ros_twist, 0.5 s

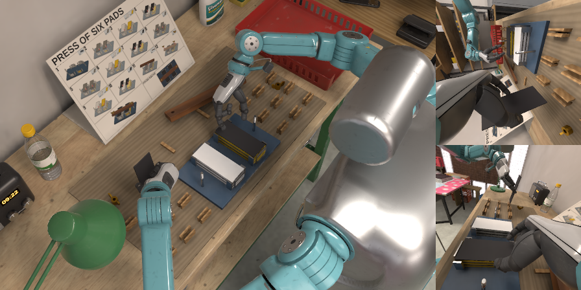R 464 -71 1002, -43 18 -89, 38 92 0, 33, tips 15 14 124, 15 80 126, 6 44 75. L 503 226 1054, 76 -1 -66, 1 100 0, 33, tips 15 -13 124, 15 -79 125, 6 -43 68. Base. Camera -11 597 2107, 35 -43 -83, -79 -62 0

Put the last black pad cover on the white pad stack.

right_twist: {linear: {x: 0.065, y: -0.030, z: 0.000}, angular: {x: -0.17, y: -0.14, z: -0.65}}
right_gripper: {position: 0.034}
right_thumb: {thumb_x: 0.000, thumb_y: 0.000, thumb_z: 0.000}
right_index: {index_x: 0.000, index_y: 0.000, index_z: 0.000}
right_middle: {middle_x: 0.000, middle_y: 0.000, middle_z: 0.000}
left_twist: {linear: {x: -0.024, y: -0.144, z: 0.031}, angular: {x: 0.00, y: 0.54, z: 0.00}}
left_gripper: {position: 0.019}
left_thumb: {thumb_x: 0.000, thumb_y: 0.000, thumb_z: 0.000}
left_index: {index_x: 0.000, index_y: 0.000, index_z: 0.000}
left_middle: {middle_x: 0.000, middle_y: 0.000, middle_z: 0.000}
cmd_vel: {linear: {x: 0.000, y: 0.000}, angular: {z: 0.000}}
